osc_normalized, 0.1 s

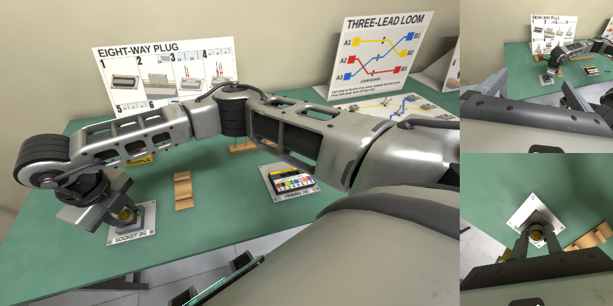R 348 113 48, 0 0 -100, 68 -73 0, 32. L 207 334 387, 72 -47 -51, -58 -81 -8, 110. Base. Head -29 50. Camera 107 -37 444, 56 -31 -77, -48 -88 0

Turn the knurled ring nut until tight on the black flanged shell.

[0.001, -0.001, 0.005, -0.002, -0.001, -0.075, 0.14, 0.000, 0.000, 0.000, 0.000, 0.000, 0.000, -1.00, 0.000, 0.000, 0.000, 0.000, 0.000]
